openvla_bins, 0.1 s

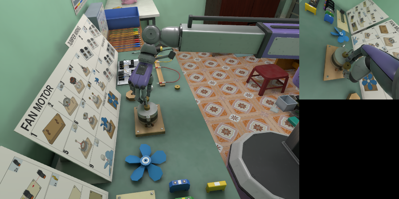R -15 -6 704, 7 76 65, -44 61 -66, 27, tips 15 27 121, 24 69 123, 6 69 122, -9 31 78, -18 32 70. Base. Camera 538, -7 -76 -65

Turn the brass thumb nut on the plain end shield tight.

128 128 128 128 128 128 62 128 130 128 128 127 128 128 126 128 128 128 128 128 128 128 128 128 128
